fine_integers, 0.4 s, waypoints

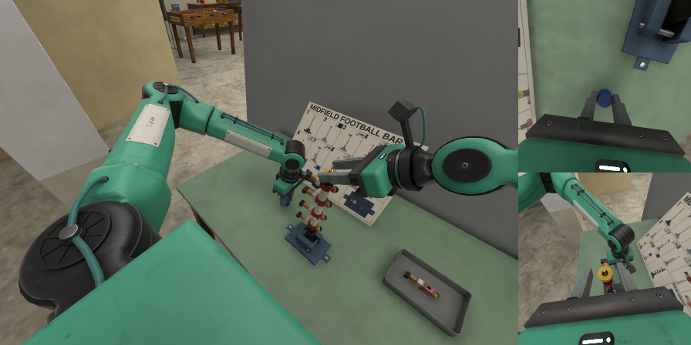R 451 146 319, 7 81 -59, 100 -8 1, 46. L 520 284 37, 0 0 -100, -100 3 0, 29. Base. Camera 117 56 611, 54 48 -69, 66 -75 0
45105,14583,31899,-17332,-16019,-8896,4619,51998,28410,3662,21802,-22560,-40,2865,0,0,0

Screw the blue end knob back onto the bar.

44821,12216,32950,-17322,-16010,-8907,4614,51041,26783,13113,22447,-21953,40,2273,-3,16,2
